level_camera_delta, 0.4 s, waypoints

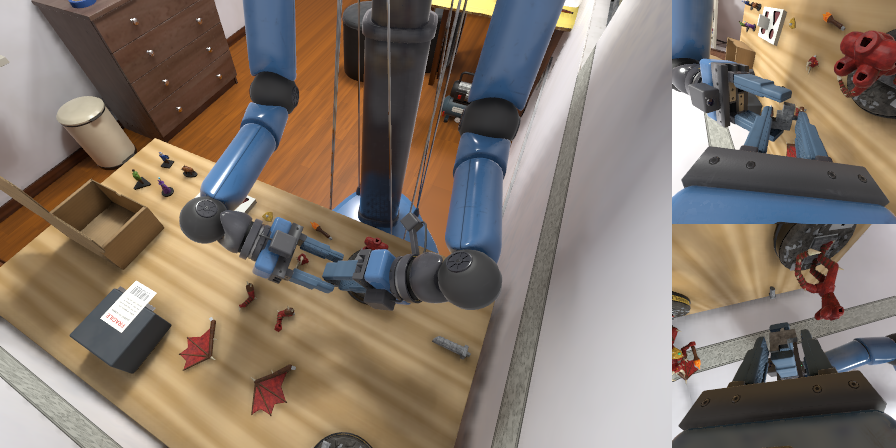R -31 517 253, 88 41 -22, 29 -10 95, 47. L -16 521 245, -76 58 30, 58 81 -10, 35. Base. Camera 687, -3 83 56, 100 4 0

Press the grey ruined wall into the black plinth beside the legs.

R500499500500500500453 L500500500500500500490
